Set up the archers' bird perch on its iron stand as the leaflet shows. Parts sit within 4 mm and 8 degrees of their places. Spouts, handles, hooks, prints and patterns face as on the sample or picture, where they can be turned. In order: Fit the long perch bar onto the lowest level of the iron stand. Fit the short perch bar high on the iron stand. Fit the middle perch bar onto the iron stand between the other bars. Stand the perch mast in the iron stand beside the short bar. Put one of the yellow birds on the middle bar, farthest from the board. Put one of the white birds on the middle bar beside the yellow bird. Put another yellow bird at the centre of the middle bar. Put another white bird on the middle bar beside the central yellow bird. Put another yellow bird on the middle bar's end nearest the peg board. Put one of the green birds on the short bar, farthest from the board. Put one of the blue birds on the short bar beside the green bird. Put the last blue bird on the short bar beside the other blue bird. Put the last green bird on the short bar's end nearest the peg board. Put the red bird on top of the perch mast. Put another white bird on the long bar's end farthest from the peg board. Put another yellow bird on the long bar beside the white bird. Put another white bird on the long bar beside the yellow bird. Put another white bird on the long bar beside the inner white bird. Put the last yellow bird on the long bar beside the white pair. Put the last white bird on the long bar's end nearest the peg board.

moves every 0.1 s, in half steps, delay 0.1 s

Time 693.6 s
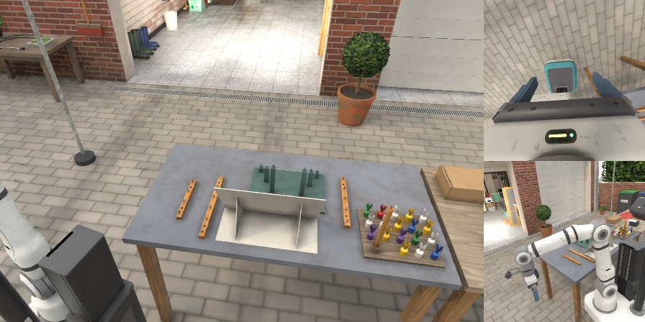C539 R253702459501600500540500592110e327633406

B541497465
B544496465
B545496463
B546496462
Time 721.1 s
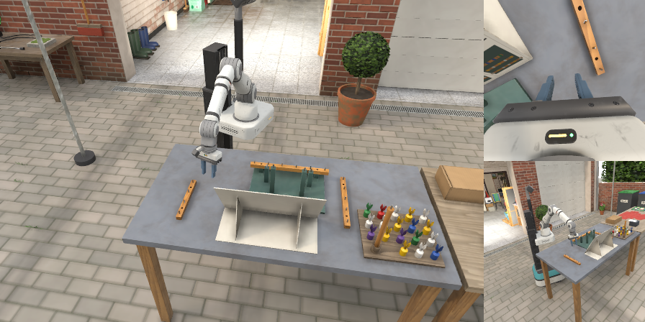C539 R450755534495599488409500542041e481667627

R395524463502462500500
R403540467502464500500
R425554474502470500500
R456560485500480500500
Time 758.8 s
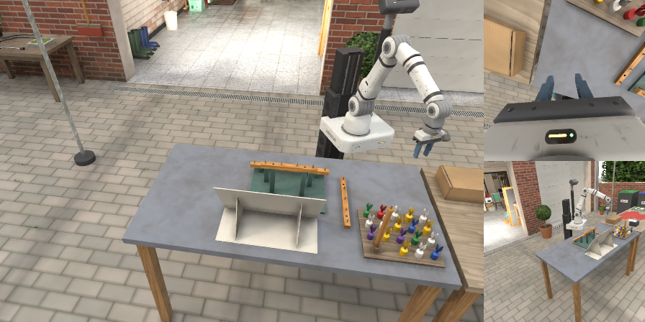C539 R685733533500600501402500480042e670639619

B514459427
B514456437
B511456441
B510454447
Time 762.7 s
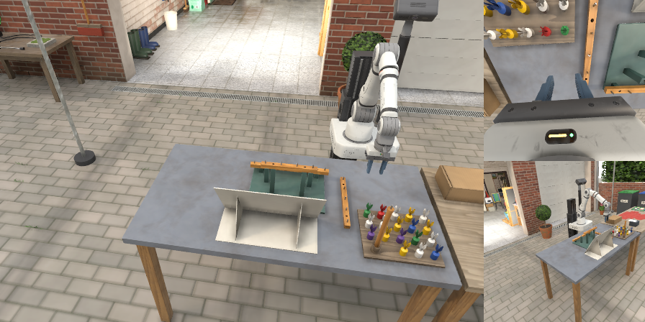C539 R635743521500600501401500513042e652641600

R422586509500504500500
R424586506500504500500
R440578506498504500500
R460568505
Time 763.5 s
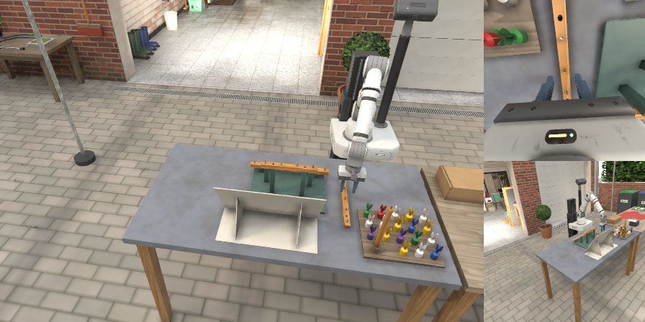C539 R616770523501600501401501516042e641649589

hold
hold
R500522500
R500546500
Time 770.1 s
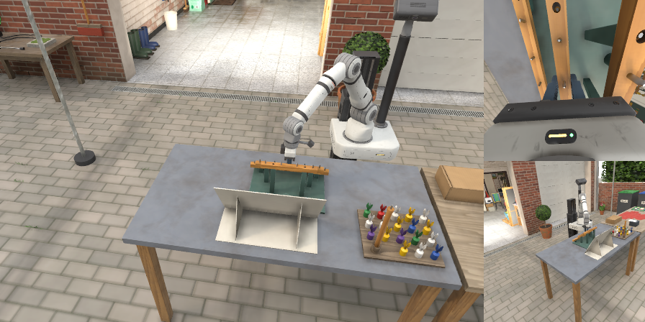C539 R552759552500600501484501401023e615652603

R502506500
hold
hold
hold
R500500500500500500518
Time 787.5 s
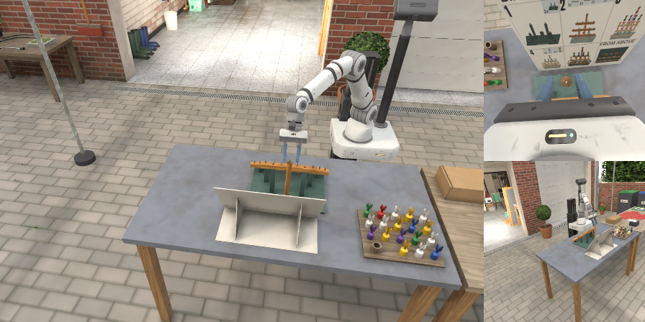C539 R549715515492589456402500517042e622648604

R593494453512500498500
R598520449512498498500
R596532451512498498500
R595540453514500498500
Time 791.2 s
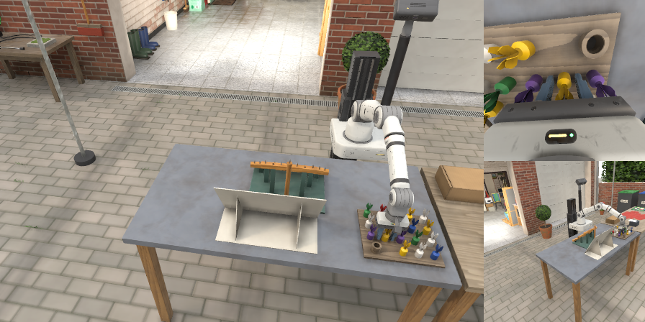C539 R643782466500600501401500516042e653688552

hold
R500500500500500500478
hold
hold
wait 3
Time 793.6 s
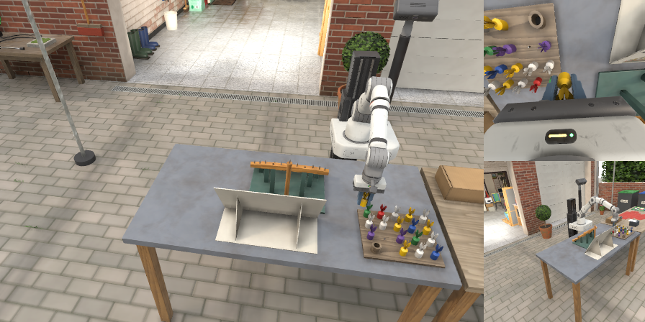C539 R612747489500600501401500516025e641663573

R406470567
R406470567
R406470567
R406472569
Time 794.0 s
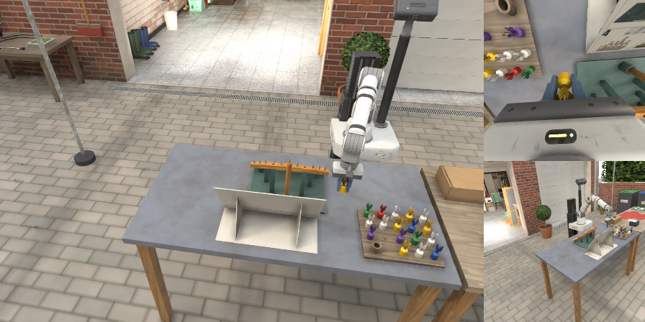C539 R593741502500600501401500516025e634657582

R406470569
R406470567
R406470565
R406472567
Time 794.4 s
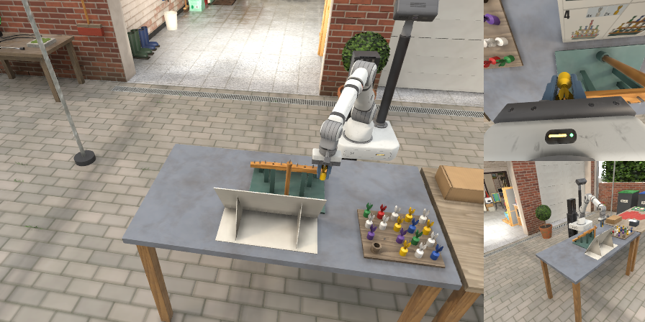C539 R575735516501600501401500516025e627654590

R406470567
R406470567
R406470567
R406472567
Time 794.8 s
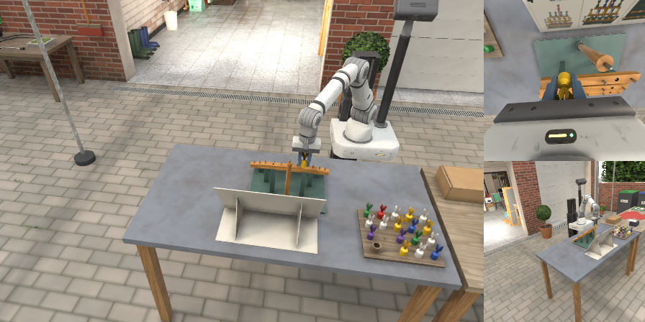C539 R556729530501600501401501516025e620653596

R404474569502502500500
R404478569
R404484567
R404490569
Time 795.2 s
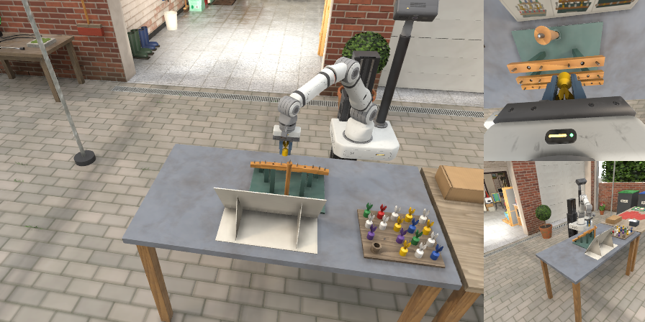C539 R537725544501600501401501516025e611656600

R406504569
R408522565
R426552554
R445578540
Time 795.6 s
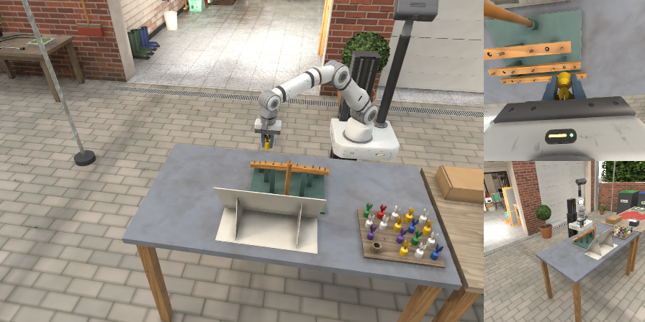C539 R522730555501600501401501517025e600662604

R471582521
R488570508
R500546502
R502526500
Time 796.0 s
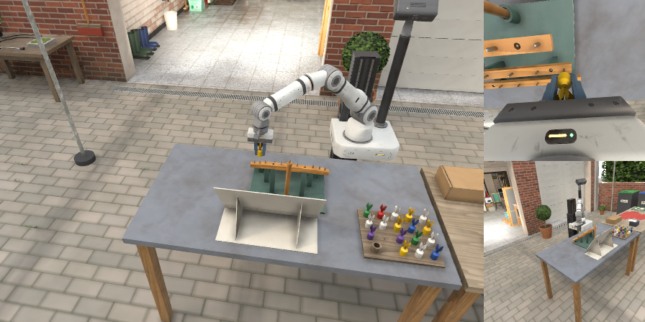C539 R518744558501600501401501517025e597666604

hold
hold
hold
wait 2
R500514500498500500500
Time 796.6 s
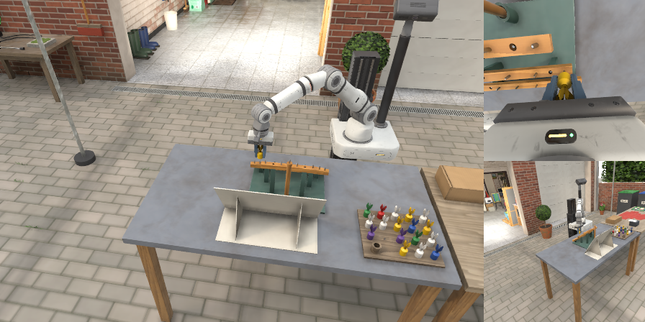C539 R518745558501600501401500517025e597666603

R500528500
R500538502
R500534500
R500526500
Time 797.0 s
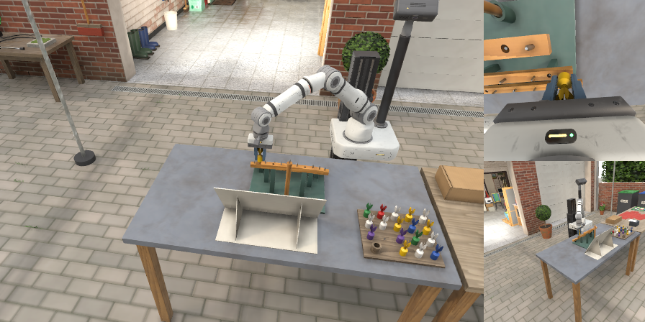C539 R518751558501600500401501517025e596667603

R500520500
R500512500
hold
hold
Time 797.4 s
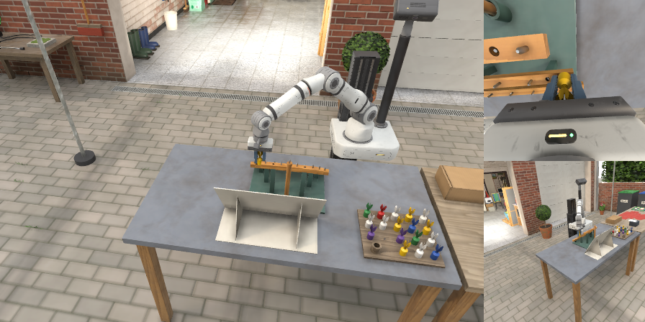C539 R518754558501600500401501517025e595668603

R500500500500500500517
hold
hold
hold
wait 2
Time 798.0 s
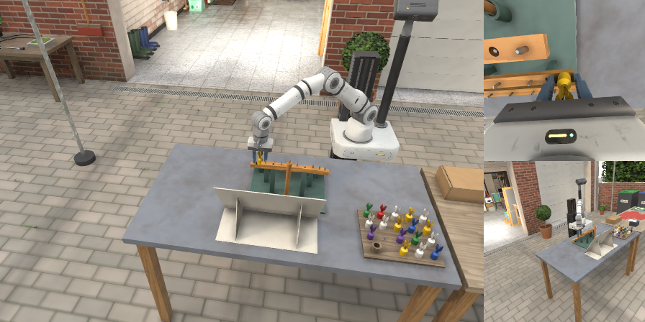C539 R518754558501600500401501517042e595668603

hold
R500496500
R500492500
R500472500
R500450500
R500416500
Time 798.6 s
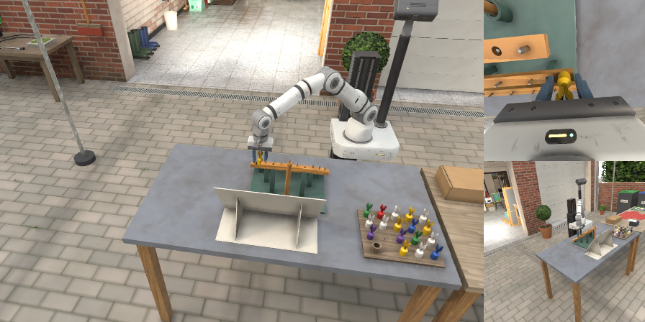C539 R518751558501600500401501517042e596667603

R502394500
R510382494
R526390485
R553418464
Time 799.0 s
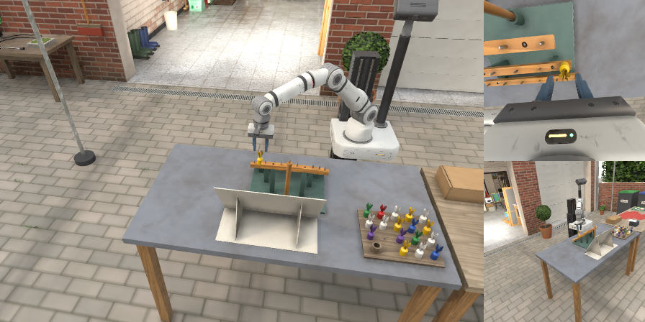C539 R519730557501600500401501517042e600663604

R580450447
R598486439
R602508437
R602522437
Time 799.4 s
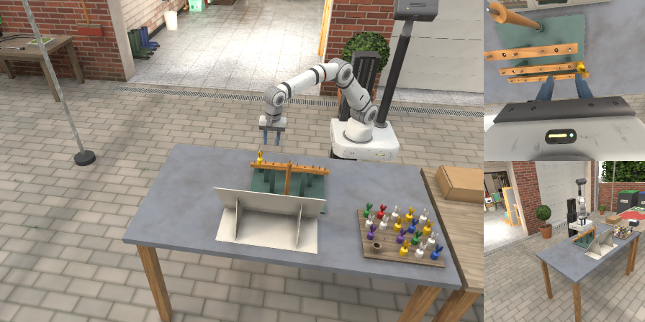C539 R535722547500600501401500517042e611655602

R600528435
R600532437
R598536439
R598536439
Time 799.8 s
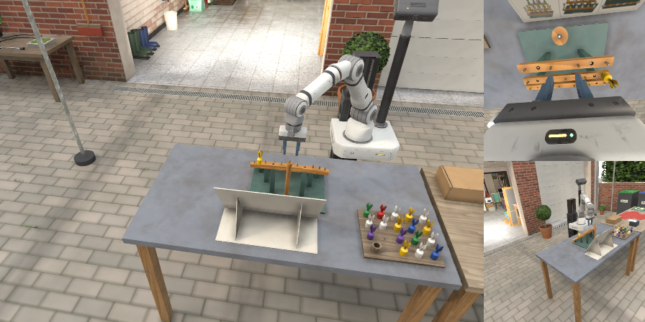C539 R557728532500600501401500517042e620652598

R598536437500498500500
R598534437
R600534439
R598536439
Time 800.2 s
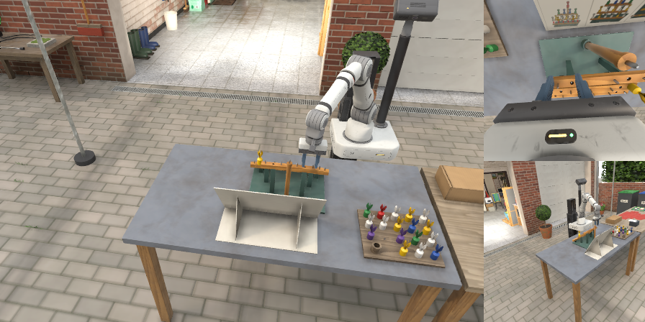C539 R577735519500600501401500516042e628651593

R598536437
R598536437
R598536439
R598536439
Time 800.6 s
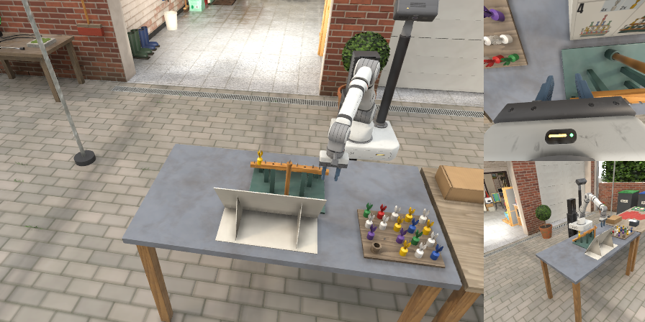C539 R596743507500600501401500516042e635653586

R598536437
R600536437
R598534439
R598534439
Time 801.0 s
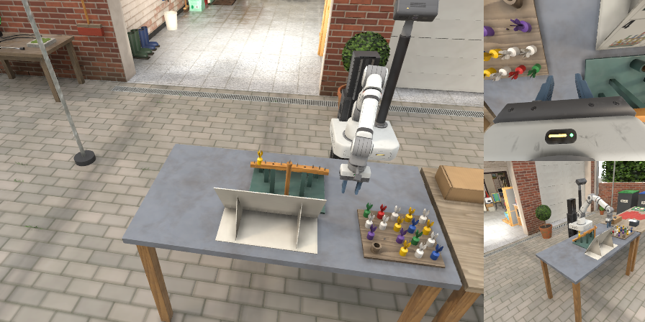C539 R616750494500600501401499516042e642658577

R592538441
R573542454
R547544470
R522534487
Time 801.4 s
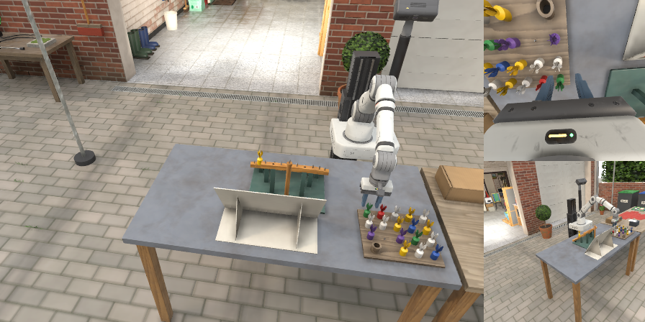C539 R630757485500600502401499516042e648665569

R506522496
hold
hold
hold
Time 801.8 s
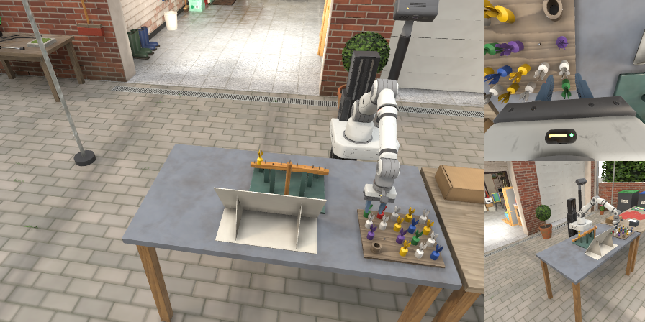C539 R632761484500600501401500516042e648666568

R500500500
hold
R500516500
R500542500
R500570500
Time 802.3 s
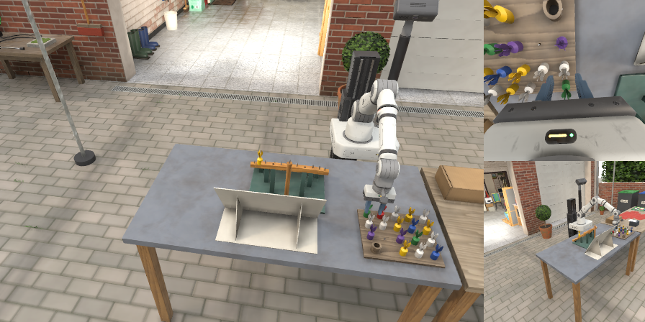C539 R632766484500600501401500516042e648667567

R500586500
R500580502
R500562502
R500536502
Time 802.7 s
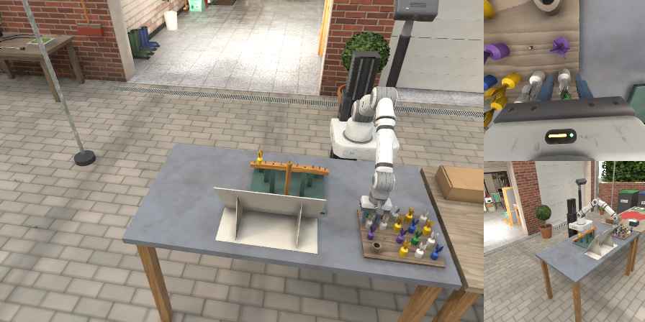C539 R632780484500600501401500516042e647673562

R500516500
hold
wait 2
R500500500500498500478
hold
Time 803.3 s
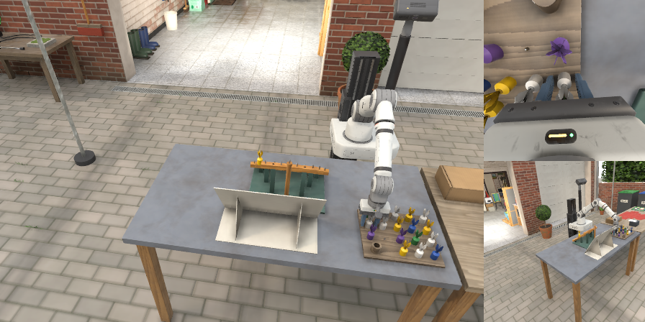C539 R632782484500600501401500516042e647674562

hold
hold
hold
hold
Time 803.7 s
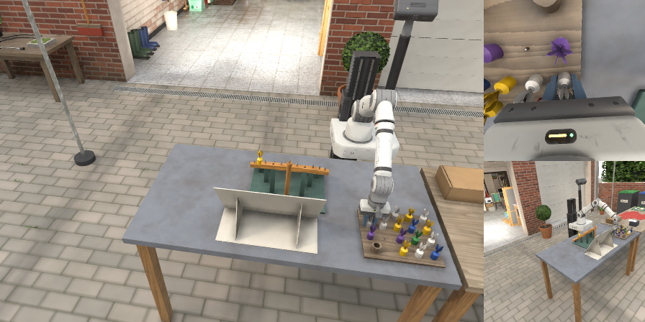C539 R632782484500600501401500515025e647674562

hold
R500498502500500500492
R500496502
R500492500
R500478500
R500458500
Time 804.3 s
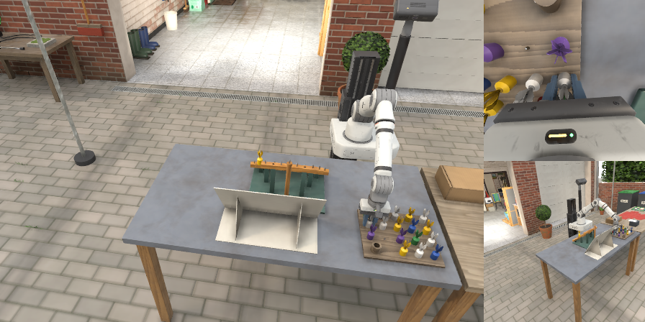C539 R632781484500600501401500515025e647673562

R498430502
R494406504500502500500
R484392513
R471392523
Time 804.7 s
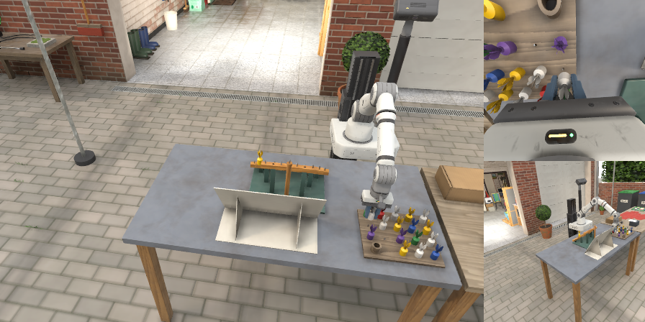C539 R630761485500600501401500516025e647666568

R453402534
R439416542
R428428550
R422440559
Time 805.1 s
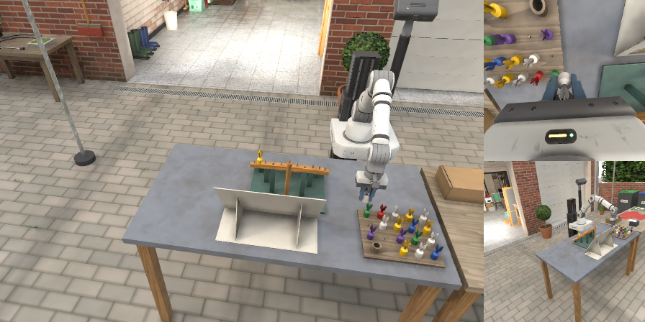C539 R619746493500600501401500516025e644657578

R416452563
R412462563
R410468563
R408470565
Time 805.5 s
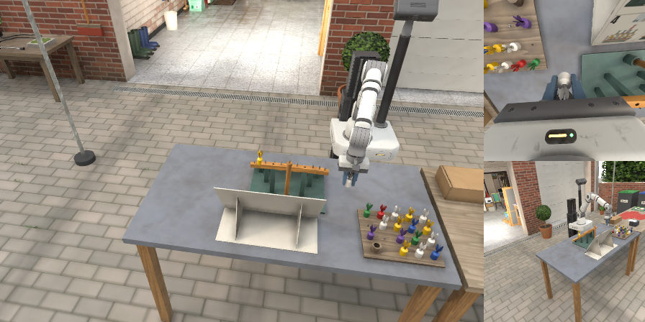C539 R602738505500600501401500516025e638652587

R410472567
R410472567
R410474565
R408474565
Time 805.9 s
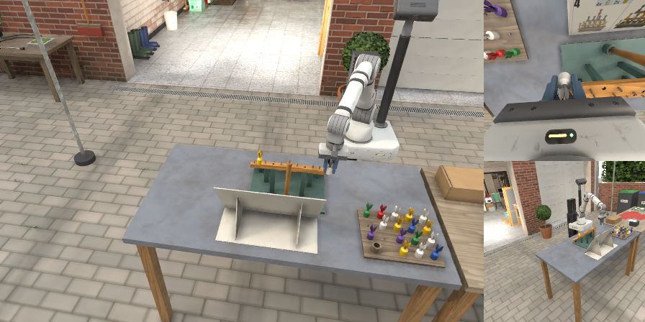C539 R582731520500600501401500516025e632649595

R408474565
R408472565
R408472565
R408476567
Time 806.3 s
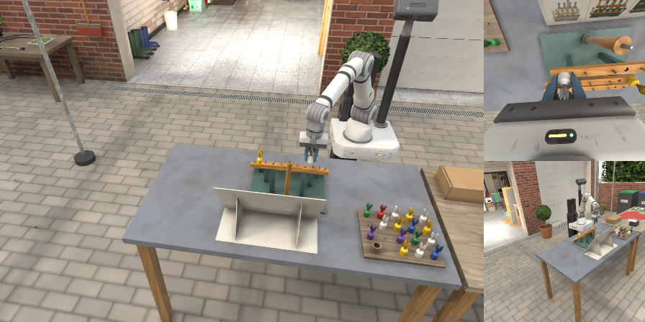C539 R564726534501600501401500516025e626648601

R408482567
R408488567
R408500565
R410516565
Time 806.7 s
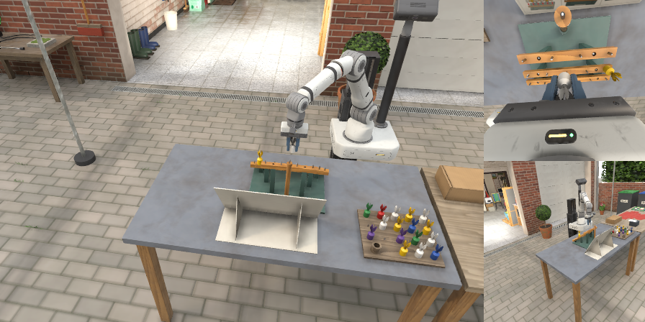C539 R545725547501600501401501516025e618650605

R424544556
R443572542
R467586525
R484580511
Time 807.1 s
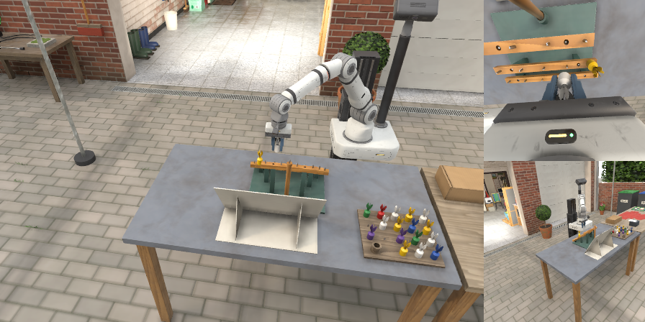C539 R535739555501600501401501516025e610654606

R496558502
R502534500
R502514500
R500504500
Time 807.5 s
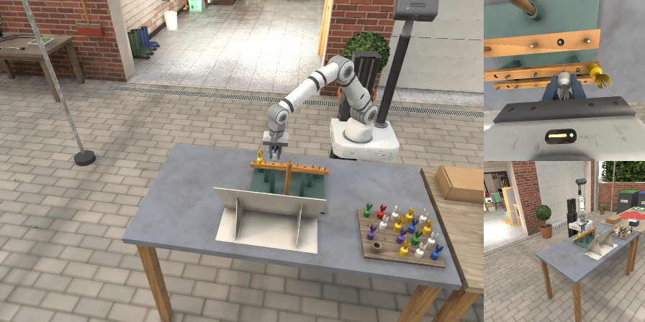C539 R535745555500600501401500516025e608656605

hold
hold
hold
R502514500500502500500
R502530498
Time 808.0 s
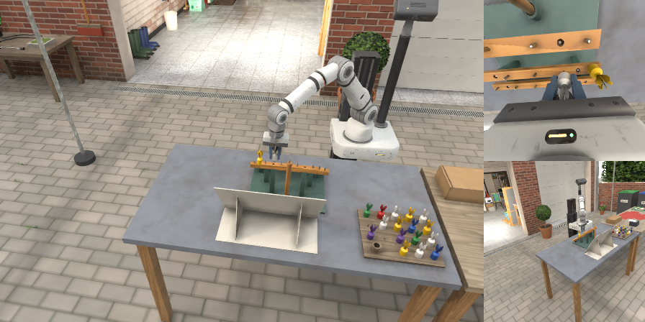C539 R535745555500600501401500516025e608656605

R500538498
R500532498
R500524500
R500520500
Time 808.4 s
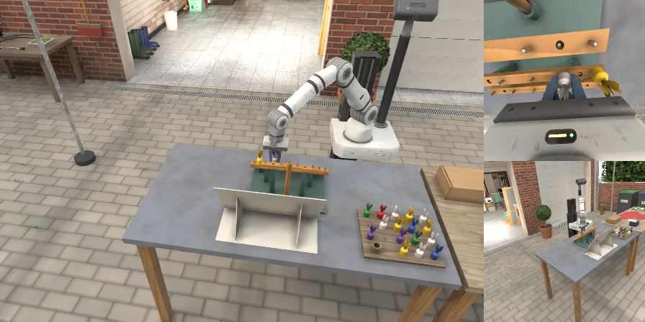C539 R535752555500600501401500517025e606658603

R500512500
R500506500
hold
hold
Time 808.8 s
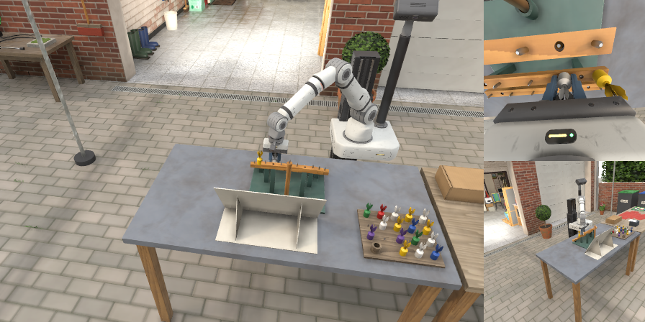C539 R535754555500600501401500517025e606658603

R500502500500500500517
hold
hold
hold
hold
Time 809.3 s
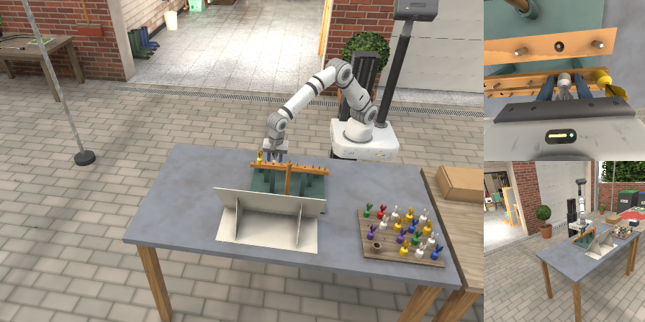C539 R535754555500600501401500517042e606658603

hold
R500498500
R500496498
R500482498
R500462500
R500432500
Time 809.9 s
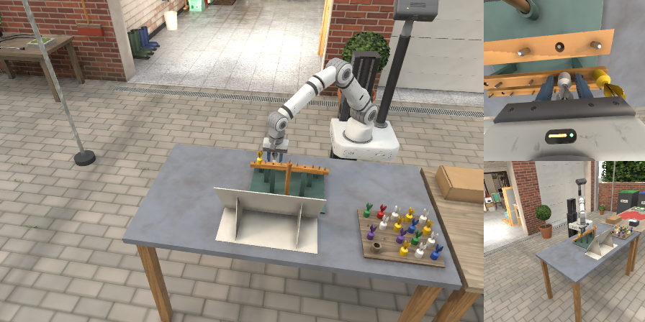C539 R535749555500600501401500517042e607657604

R500404500
R504386498
R512384494
R535406479
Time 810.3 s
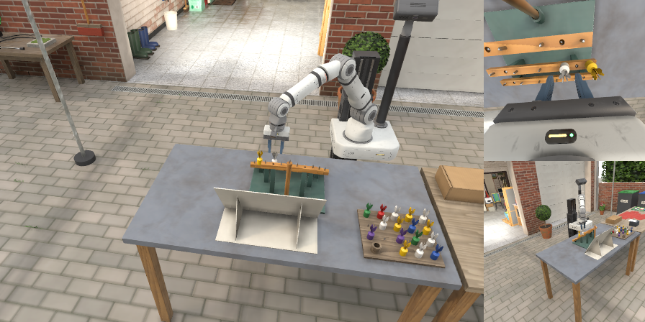C539 R537727553500600500401500517042e611653606

R567442460
R592480445
R602506439
R604522441
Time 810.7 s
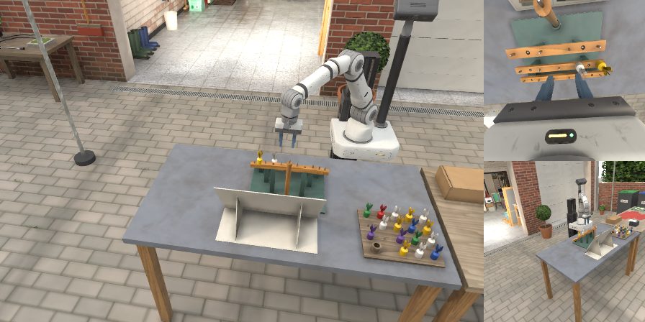C539 R554724542500600501401500517042e621648605

R604526441
R602526441
R602526441
R602528441
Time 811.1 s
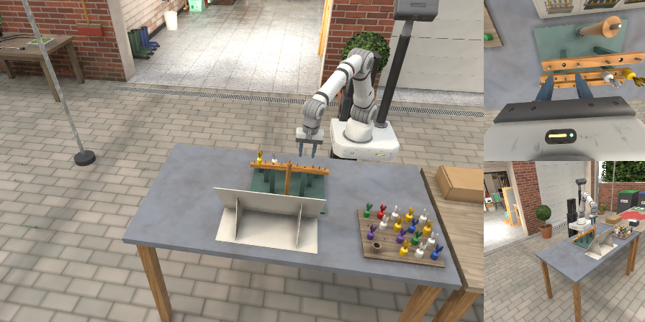C539 R575729530500600501401500517042e629646602

R602526441500498498500
R602526441
R602526441
R602526441
